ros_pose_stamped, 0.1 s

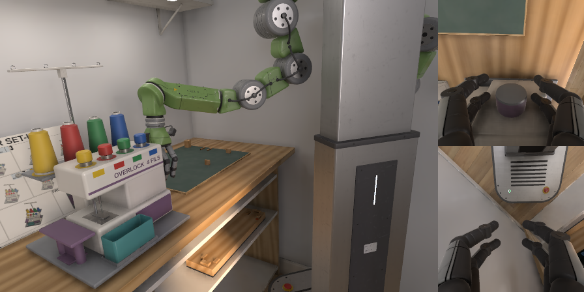R 229 -117 687, 0 0 -100, 0 100 0, 40, tips 18 -28 146, 18 28 147, -18 28 147, -18 -28 147. L 54 622 912, -7 7 -99, -72 -69 0, 76, tips 18 46 147, 18 -46 147, -18 -46 147, -18 46 147. Base. Camera -843 602 1236, 94 -20 -27, -22 -97 -7
right_pose: {position: {x: 0.2292, y: -0.1175, z: 0.6870}, orientation: {x: 0.000, y: 1.000, z: -0.001, w: 0.001}}
right_gripper: {position: 0.0398}
right_thumb: {thumb_x: 0.0184, thumb_y: -0.0282, thumb_z: 0.1462}
right_index: {index_x: 0.0184, index_y: 0.0276, index_z: 0.1466}
right_middle: {middle_x: -0.0184, middle_y: 0.0276, middle_z: 0.1466}
right_ring: {ring_x: -0.0184, ring_y: -0.0276, ring_z: 0.1466}
left_pose: {position: {x: 0.0538, y: 0.6216, z: 0.9119}, orientation: {x: -0.919, y: 0.392, z: 0.046, w: 0.021}}
left_gripper: {position: 0.0761}
left_thumb: {thumb_x: 0.0184, thumb_y: 0.0461, thumb_z: 0.1469}
left_index: {index_x: 0.0184, index_y: -0.0461, index_z: 0.1468}
left_middle: {middle_x: -0.0184, middle_y: -0.0459, middle_z: 0.1469}
left_ring: {ring_x: -0.0184, ring_y: 0.0456, ring_z: 0.1467}
base: {forward: 0.0000, left: 0.0000, turn_left: 0.000}

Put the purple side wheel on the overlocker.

right_pose: {position: {x: 0.2292, y: -0.1175, z: 0.6870}, orientation: {x: 0.000, y: 1.000, z: -0.001, w: 0.000}}
right_gripper: {position: 0.0399}
right_index: {index_x: 0.0184, index_y: 0.0279, index_z: 0.1466}
right_middle: {middle_x: -0.0184, middle_y: 0.0279, middle_z: 0.1466}
right_ring: {ring_x: -0.0184, ring_y: -0.0279, ring_z: 0.1466}
left_pose: {position: {x: 0.0636, y: 0.6114, z: 0.9150}, orientation: {x: -0.919, y: 0.392, z: 0.046, w: 0.021}}
left_gripper: {position: 0.0763}
left_thumb: {thumb_x: 0.0184, thumb_y: 0.0463, thumb_z: 0.1469}
left_index: {index_x: 0.0184, index_y: -0.0464, index_z: 0.1468}
left_middle: {middle_x: -0.0184, middle_y: -0.0462, middle_z: 0.1468}
left_ring: {ring_x: -0.0184, ring_y: 0.0453, ring_z: 0.1468}
base: {forward: -0.0002, left: 0.0000, turn_left: 0.000}
